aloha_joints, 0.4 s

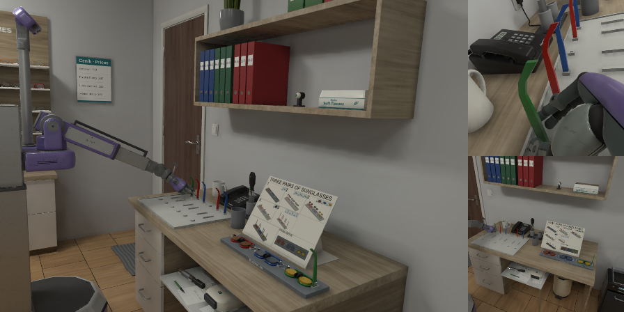R joints 3 65 177 -66 -34 157, 810 -126 50, 79 6 -61, -2 -99 -13, 20, tips 15 30 122, 24 65 123, 7 65 123, -8 31 78, -18 32 70. Torso joints 706. Base. Camera -219 -2072 618, 56 81 -15, 83 -56 4
[0.047, 1.129, 0.177, -1.153, -0.601, 2.744, 0.21, 0.015, 0.030, 0.122, 0.024, 0.065, 0.123, 0.007, 0.065, 0.123, -0.008, 0.031, 0.078, -0.018, 0.032, 0.070, 0.706, 0.000, 0.000, 0.000]

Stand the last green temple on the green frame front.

[0.047, 1.129, 0.177, -1.154, -0.600, 2.745, 0.06, 0.015, 0.037, 0.122, 0.024, 0.055, 0.121, 0.007, 0.057, 0.123, -0.008, 0.031, 0.077, -0.018, 0.032, 0.071, 0.706, 0.000, 0.000, 0.000]
